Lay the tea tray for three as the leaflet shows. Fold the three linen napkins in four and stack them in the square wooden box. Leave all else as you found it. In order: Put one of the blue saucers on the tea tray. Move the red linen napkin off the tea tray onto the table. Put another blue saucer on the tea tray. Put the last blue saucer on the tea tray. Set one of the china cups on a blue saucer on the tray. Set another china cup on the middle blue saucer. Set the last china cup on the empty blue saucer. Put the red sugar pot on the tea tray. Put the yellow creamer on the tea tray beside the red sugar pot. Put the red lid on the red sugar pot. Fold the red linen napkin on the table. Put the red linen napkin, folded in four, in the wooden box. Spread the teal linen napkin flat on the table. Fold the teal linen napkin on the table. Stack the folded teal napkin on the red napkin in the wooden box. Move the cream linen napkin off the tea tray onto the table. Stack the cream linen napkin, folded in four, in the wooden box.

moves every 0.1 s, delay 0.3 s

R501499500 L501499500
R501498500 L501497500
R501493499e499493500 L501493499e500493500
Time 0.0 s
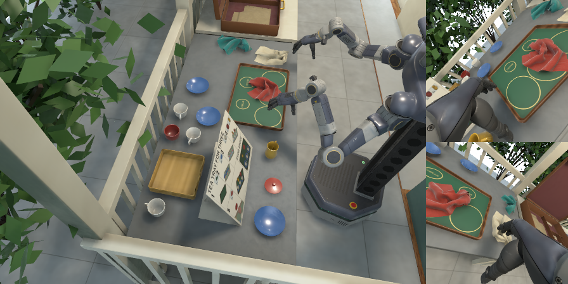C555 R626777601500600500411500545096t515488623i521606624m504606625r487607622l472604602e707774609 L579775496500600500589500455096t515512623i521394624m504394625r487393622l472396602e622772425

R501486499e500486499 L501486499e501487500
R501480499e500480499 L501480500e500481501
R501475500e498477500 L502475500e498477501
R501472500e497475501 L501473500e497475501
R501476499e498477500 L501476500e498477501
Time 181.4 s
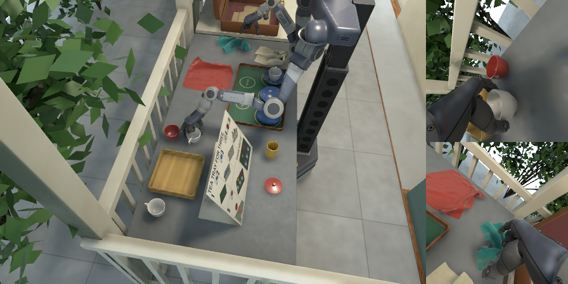C555 R550777654500600500402500517062t515494624i515599625m506544574r490540566l479539560e622777620 L468803479509588454598500518067t515495624i524413626m507413625r490460566l478461560e564757482

Lt500485499i499510500m500510499r500500497l501500497
Lt500484498i499512500m500512499r500500497l501500498
Li499511500m500511499l500500498
Lr500500497l500500498
hold
Lt501482498i499509500m500509499r500499497l500499498
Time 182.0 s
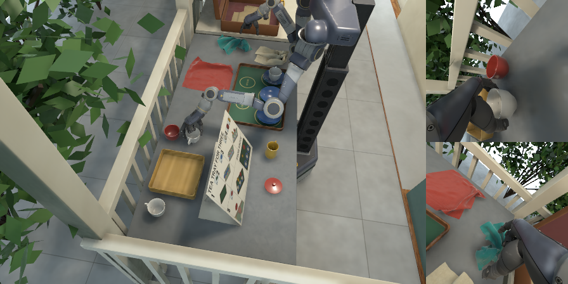C555 R550777654500600500402500517062t515494624i515599625m506544574r490540566l479539560e622777620 L468803479509588454598500518064t515491624i524411625m506411625r490460560l479461554e564757482

hold
hold
L501498500r500499498l500499498
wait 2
Lr499498499
hold
L501498501
L501496501
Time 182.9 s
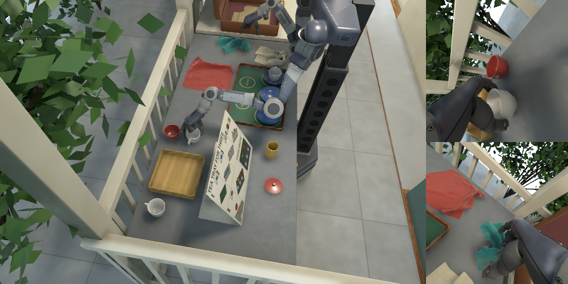C555 R550777654500600500402500517062t515494624i515599625m506544574r490540566l479539560e622777620 L468803479509588454598500518064t515491624i524411625m506411625r490457556l478459551e564757482

L501494501
L501491501
L501488502
L501486502
L501487502e497495496
L501490502e498495496
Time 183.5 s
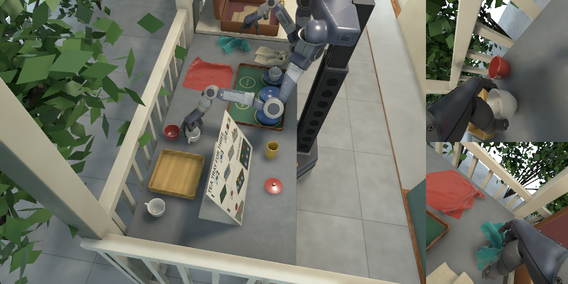C555 R550777654500600500402500517062t515494624i515599625m506544574r490540566l479539560e622777620 L468800479509588454598500518064t515491624i524411625m506411625r490457556l478459551e564757482

L501493501
hold
hold
hold
L503496504500503500500
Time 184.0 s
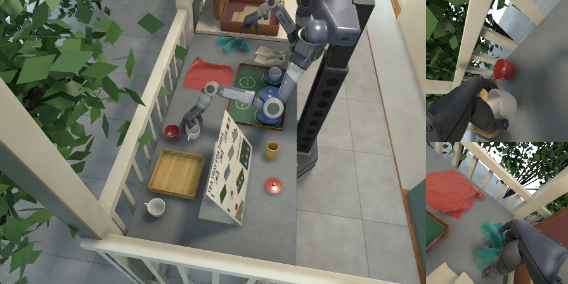C555 R550777654500600500402500517062t515494624i515599625m506544574r490540566l479539560e623777620 L468796480509588454598500518064t515491624i524411625m506411625r490457556l478459551e563755481

L505494510500505500500
L508490517500508501500
L511487523500512500500
L514484528500516500500
L515482531500518500500t500482498e512503495
L516485532500518500500e511502495
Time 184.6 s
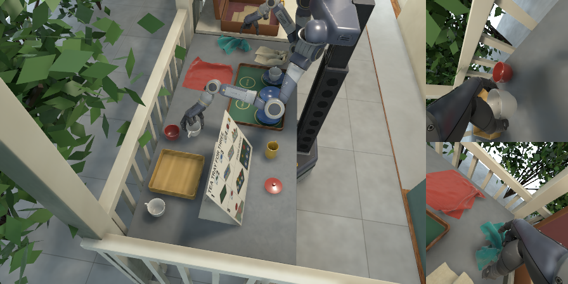C555 R550777654500600500402500517062t515494624i515599625m506544574r490540566l479539560e623777620 L470793485504588453600500508064t515491624i524411625m506411625r490457556l478459551e567757480

L517489531500518500500e511502496
L517492530500518500500
L517495528500518500500
L518498526500518500500
L518499525500518500500
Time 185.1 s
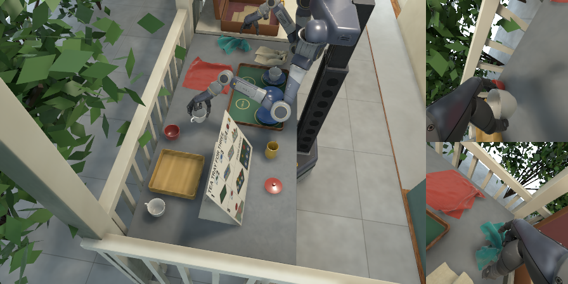C555 R550777654500600500402500517062t515494624i515599625m506544574r490540566l479539560e622777620 L479785503486588455596500471064t515491624i524411625m506411625r490457556l478459551e574759478

L519499524501519500500
L520499523501519499500e513498492
L520499522500518499500e511496491
L520499521500518500500e511496491
L521499521500518500500e511495490
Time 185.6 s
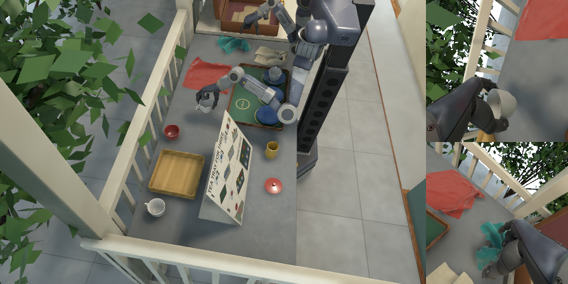C555 R550777654500600500402500517062t515494624i515599625m506544574r490540566l479539560e622777620 L487785516472588462581500442064t515491624i524411625m506411625r490457556l478459551e583761476

L521499520500518500500
L522499519501518500500
L523499517501518500500
L523499516500518500500
L523500516500518499500
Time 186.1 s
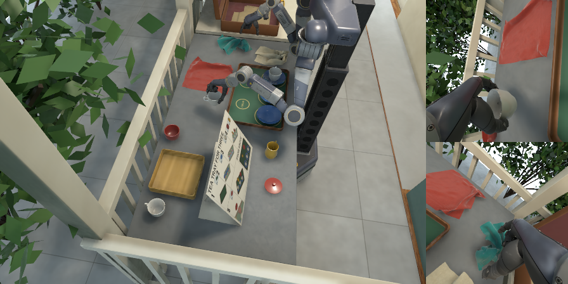C555 R550777654500600500402500517062t515494624i515599625m506544574r490540566l479539560e622777620 L498785528461588473556500417064t515491624i524411625m506411625r490457556l478459551e589758470

L524500516500519499500
L524499514500519500500
L525499514500518500500
L525499513500518500500
L526499512501518500500
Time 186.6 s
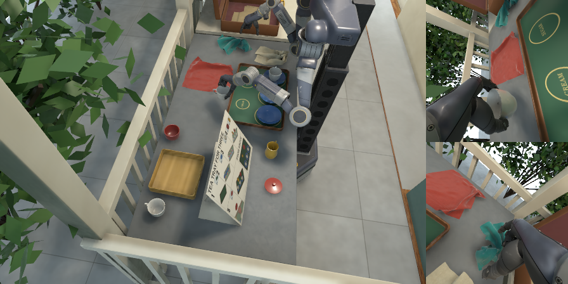C555 R550777654500600500402500517062t515494624i515599625m506544574r490540566l479539560e622777620 L510785537454588488524500403064t515491624i524411625m506411625r490457556l478459551e592750463

L526499511500518499500
L527499511500518499500
L527500510500519500500
L528500509500519500500
L528499508500518500500
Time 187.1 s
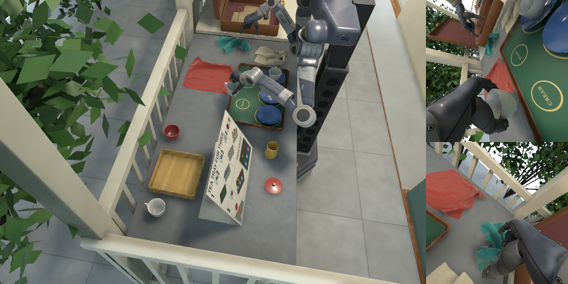C555 R550777654500600500402500517062t515494624i515599625m506544574r490540566l479539560e622777620 L524785544453588505489500401064t515491624i524411625m506411625r490457556l478459551e592743457

L529499508500518500500
L529500507500518500500
L530500506500518499500
L530499505500519499500
L531500504500519500500
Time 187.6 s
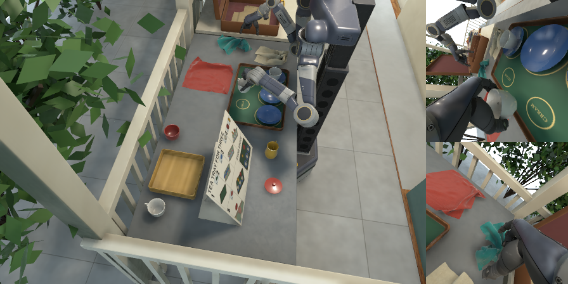C555 R550777654500600500402500517062t515494624i515599625m506544574r490540566l479539560e622777620 L541785549458588522452500412064t515491624i524411625m506411625r490457556l478459551e592738454

L531501504500518500500
L532502503500518500500
L532504502500518500500
L533507502500518499500
L533508501500518499500
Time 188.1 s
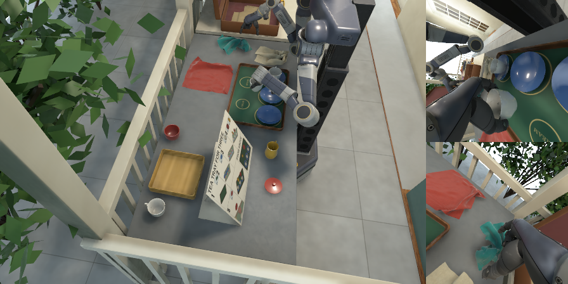C555 R550777654500600500402500517062t515494624i515599625m506544574r490540566l479539560e622777620 L557785551468588534427500432064t515491624i524411625m506411625r490457556l478459551e591735453

L529510501500516500500
L524512500500513500500
L517513500500509500500
L511512500500506500500
L506509501
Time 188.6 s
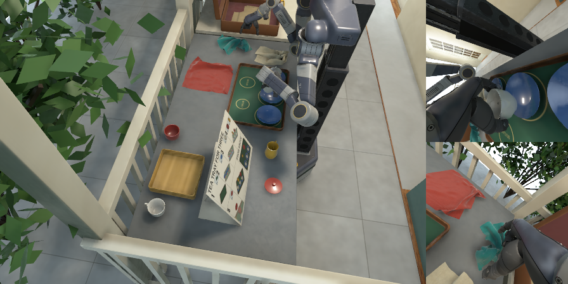C555 R550777654500600500402500517062t515494624i515599625m506544574r490540566l479539560e622777620 L575791552481588543408500460064t515491624i524411625m506411625r490457556l478459551e588735453

L502506500
L501503500
hold
hold
hold
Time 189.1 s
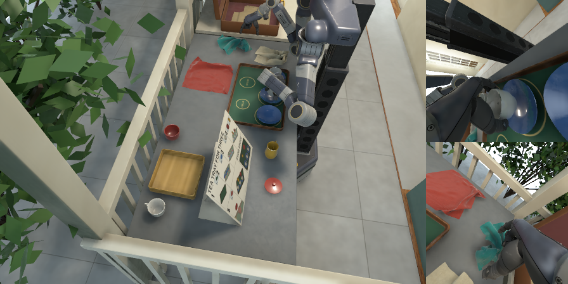C555 R550777654500600500402500517062t515494624i515599625m506544574r490540566l479539560e622777620 L578795552484588544406500465064t515491624i524411625m506411625r490457556l478459551e587736454

hold
L501500500
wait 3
L501501500
L501502500
L501503500
L501505501
L502506501
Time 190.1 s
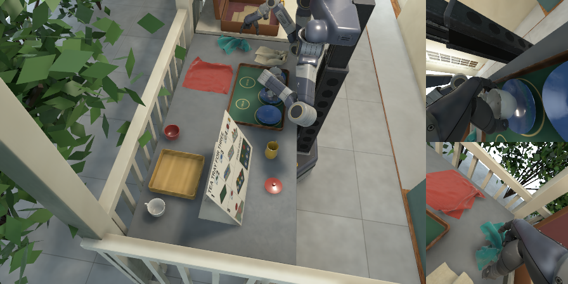C555 R550777654500600500402500517062t515494624i515599625m506544574r490540566l479539560e622777620 L578796552484588544406500465064t515491624i524411625m506411625r490457556l478459551e587736454

L502506500
L501506500
L501505501
L501503501
L501502500
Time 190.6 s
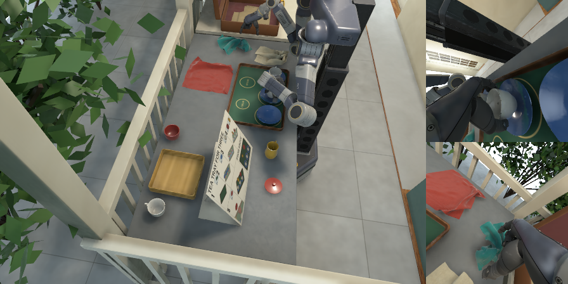C555 R550777654500600500402500517062t515494624i515599625m506544574r490540566l479539560e622777620 L578800552484588544406500465064t515491624i524411625m506411625r490457556l478459551e587737454

hold
hold
hold
L501500500
hold
hold
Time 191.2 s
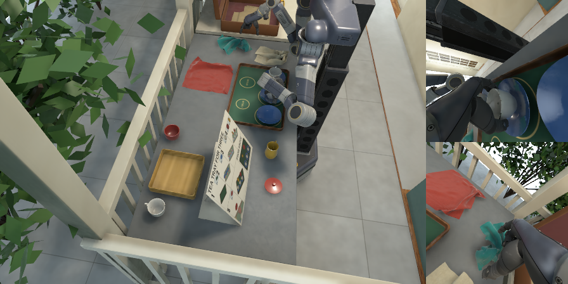C555 R550777654500600500402500517062t515494624i515599625m506544574r490540566l479539560e622777620 L578801552484588544406500465064t515491624i524411625m506411625r490457556l478459551e587738455

L501500500
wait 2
Lt500491500i499505501m501505500
Lt501500500i500500501m500501500
Lt500502500i500499500m500499500
Lt500502500i500497500m500497500
Lt500503500i500496499m500496500
Lt500510500i500492500m500492500r500501502l500501502
Lt500515500i500490500m500488500r501503503l501503503
L501500501i500494500m500492500r500502506l501502505
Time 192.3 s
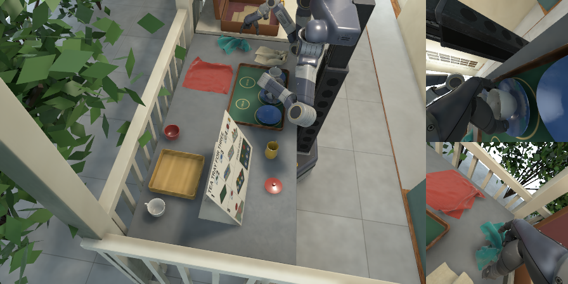C555 R550777654500600500402500517062t515494624i515599625m506544574r490540566l479539560e622777620 L578801552484588544406500465070t515493624i524409626m506408625r490457556l478459551e587738455

Li500497500r500501504
L501500500
Lr500500502l500500502
Lr500500502
Lr500500502l500500502
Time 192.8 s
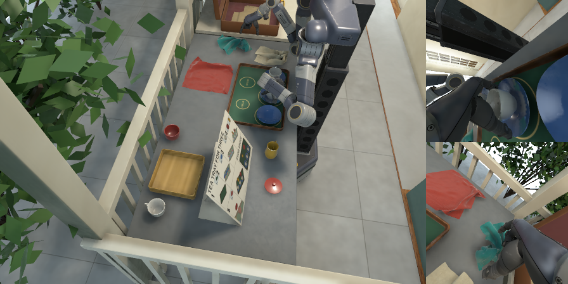C555 R550777654500600500402500517062t515494624i515599625m506544574r490540566l479539560e622777620 L578801552484588544406500465095t515509624i524400626m506397625r490459561l479461556e587738455

Lr500500502
Lr500500502l501500502
L501497500i500498499r500500502
L501494500
L500488499t500502500i500496499m500498500
L500480498
L500476497t500502499i500494498m500497500
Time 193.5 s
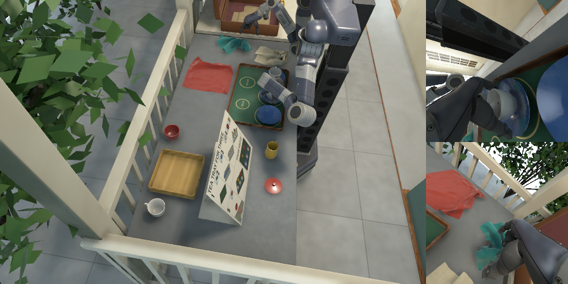C555 R550777654500600500402500517062t515494624i515599625m506544574r490540566l479539560e622777620 L578800552484588544406500465094t515509624i523401626m506398625r490459566l479461560e587737455

L500476497
L500479498t500501500m500498500
L500485499
L500492499
L500497500
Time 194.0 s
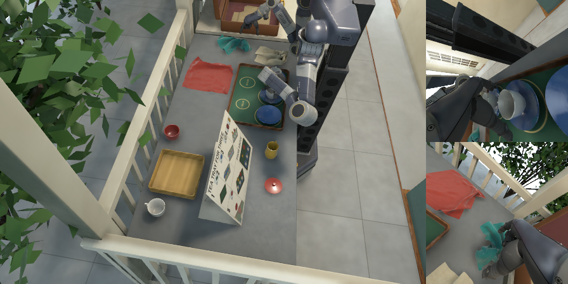C555 R550777654500600500402500517062t515494624i515599625m506544574r490540566l479539560e622777620 L577788551484588544406500465096t515511623i523397625m506394626r490459566l479461560e587733452

L501499500
hold
hold
R501497500 L501498500
R501491500e500491500 L501491501e498491500
R501483501e501482500 L501483501e497483501
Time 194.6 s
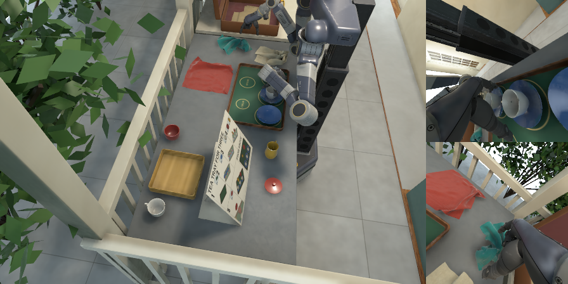C555 R550777654500600500402500517062t515494624i515599625m506544574r490540566l479539560e622777620 L577786550484588544406500465096t515512623i523397625m507394626r490459566l479461560e587732452

R501477501e499478500 L501477500e499478500
R502474500e495479501 L502474500e499478500
R502476500e496480501 L501476500e499479500
R501479500e499480500 L501479500e499481500
R501483500e503480499 L501483500e500482501
